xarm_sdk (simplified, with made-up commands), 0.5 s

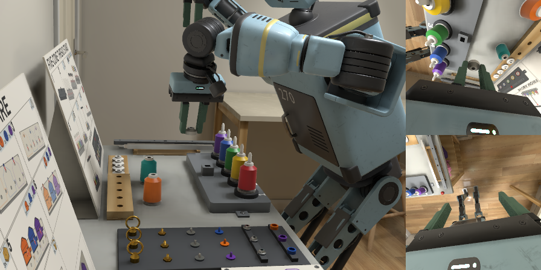R 406 -148 336, 0 0 -100, 0 -100 0, 110. L 519 287 128, -1 -27 -96, 100 -4 0, 26. Base. Camera 821 1285 383, -30 -92 -25, -95 30 7
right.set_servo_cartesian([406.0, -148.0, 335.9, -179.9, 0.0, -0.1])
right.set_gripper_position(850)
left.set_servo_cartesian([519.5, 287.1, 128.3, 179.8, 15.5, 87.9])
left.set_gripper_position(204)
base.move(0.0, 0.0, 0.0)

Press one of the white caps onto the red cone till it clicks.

right.set_servo_cartesian([406.0, -148.1, 336.0, -179.9, 0.0, -0.1])
left.set_servo_cartesian([469.3, 397.6, 155.2, 180.5, 15.0, 84.6])
left.set_gripper_position(125)
base.move(0.0, 0.1, 0.0)
